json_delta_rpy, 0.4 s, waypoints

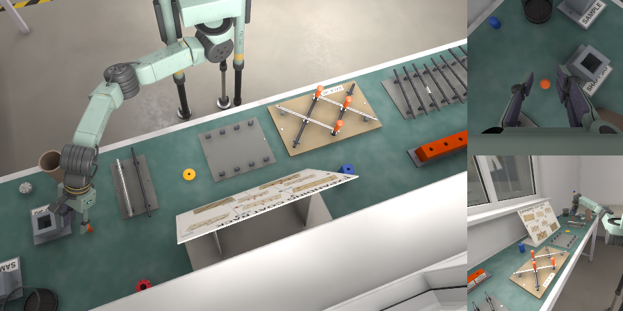R 740 -561 106, 36 -39 -84, -74 -68 0, 43. Base. Camera 1085 -210 1094, -39 14 -91, 29 96 2

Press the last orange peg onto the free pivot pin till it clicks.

{"arm": {"position": {"x": 0.1, "y": 1.4, "z": -22.1}, "rotation": {"roll": -0.1, "pitch": 0.0, "yaw": 0.0}, "grip": 0.29}, "base": {"forward": -0.2, "left": 0.0, "turn_left": 0.0}}
